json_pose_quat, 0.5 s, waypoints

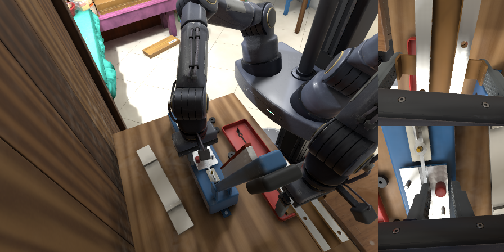R 519 126 96, 0 0 -100, 99 -12 0, 28. L 377 373 124, 0 0 -100, 99 -13 0, 103. Base. Camera 658 457 666, -24 -60 -76, -88 47 -10
{"right": {"position": [0.519, 0.126, 0.096], "rotation": [0.000, -0.749, -0.663, -0.001], "gripper": 0.028}, "left": {"position": [0.377, 0.373, 0.124], "rotation": [0.000, 0.752, 0.659, -0.001], "gripper": 0.103}, "base": [0.000, 0.000, 0.000]}

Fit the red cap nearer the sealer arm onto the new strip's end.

{"right": {"position": [0.519, 0.127, 0.096], "rotation": [0.000, -0.749, -0.663, -0.002], "gripper": 0.000}, "left": {"position": [0.377, 0.374, 0.124], "rotation": [0.000, 0.752, 0.659, 0.000], "gripper": 0.093}}
